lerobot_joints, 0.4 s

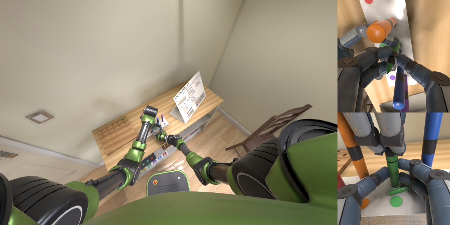R joints -19 3 52 113 -54 -37, 542 49 65, 88 46 -11, 46 -89 0, 8, tips 0 -13 144, 12 12 146, -12 12 146. L joints -23 12 86 -19 -69 -146, 549 51 110, -11 -1 -99, 98 16 -11, 5, tips 0 12 144, 12 -11 146, -12 -9 145. Torso joints 747. Base. Camera 103 -11 939, 53 -8 -84, -15 -99 0
{"right_j1.pos": -19.4, "right_j2.pos": 2.6, "right_j3.pos": 52.5, "right_j4.pos": 112.6, "right_j5.pos": -53.8, "right_j6.pos": -36.7, "right_grip.pos": 6, "right_thumb_x.pos": 0.0, "right_thumb_y.pos": -12.8, "right_thumb_z.pos": 144.4, "right_index_x.pos": 11.5, "right_index_y.pos": 11.8, "right_index_z.pos": 146.2, "right_middle_x.pos": -11.5, "right_middle_y.pos": 11.9, "right_middle_z.pos": 146.2, "left_j1.pos": -23.0, "left_j2.pos": 11.7, "left_j3.pos": 86.4, "left_j4.pos": -18.7, "left_j5.pos": -69.5, "left_j6.pos": -146.0, "left_grip.pos": 4, "left_thumb_x.pos": 0.0, "left_thumb_y.pos": 11.7, "left_thumb_z.pos": 144.4, "left_index_x.pos": 11.5, "left_index_y.pos": -11.1, "left_index_z.pos": 145.7, "left_middle_x.pos": -11.5, "left_middle_y.pos": -9.1, "left_middle_z.pos": 145.4, "t1.pos": 747.1, "forward.pos": 0.0, "left.pos": 0.0, "turn_left.pos": 0.0}

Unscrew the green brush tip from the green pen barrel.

{"right_j1.pos": -19.4, "right_j2.pos": 2.6, "right_j3.pos": 52.5, "right_j4.pos": 112.6, "right_j5.pos": -53.8, "right_j6.pos": -36.6, "right_grip.pos": 0, "right_thumb_x.pos": 0.0, "right_thumb_y.pos": 10.1, "right_thumb_z.pos": 132.5, "right_index_x.pos": 11.5, "right_index_y.pos": -7.3, "right_index_z.pos": 137.2, "right_middle_x.pos": -11.5, "right_middle_y.pos": -9.2, "right_middle_z.pos": 135.2, "left_j1.pos": -25.3, "left_j2.pos": 16.8, "left_j3.pos": 79.3, "left_j4.pos": -34.4, "left_j5.pos": -94.0, "left_j6.pos": -93.6, "left_grip.pos": 0, "left_thumb_x.pos": 0.0, "left_thumb_y.pos": 4.6, "left_thumb_z.pos": 141.3, "left_index_x.pos": 11.5, "left_index_y.pos": -5.0, "left_index_z.pos": 143.7, "left_middle_x.pos": -11.5, "left_middle_y.pos": -4.0, "left_middle_z.pos": 143.4, "t1.pos": 747.1, "forward.pos": -0.1, "left.pos": -0.1, "turn_left.pos": 0.0}
